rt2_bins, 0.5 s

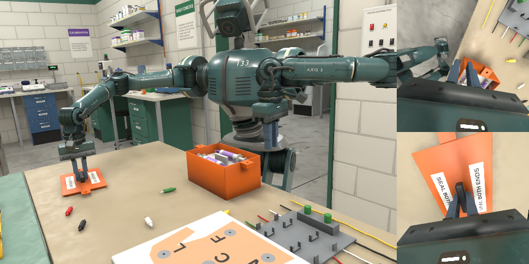R 572 -333 23, 0 0 -100, 88 -48 0, 15. L 333 250 138, 0 0 -100, 99 -17 0, 17. Base. Camera 1104 567 383, -78 -58 -24, -58 81 -7

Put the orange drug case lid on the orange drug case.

0 120 148 168 128 129 129 255 128 128 128 128 128 128 215 128 128 128
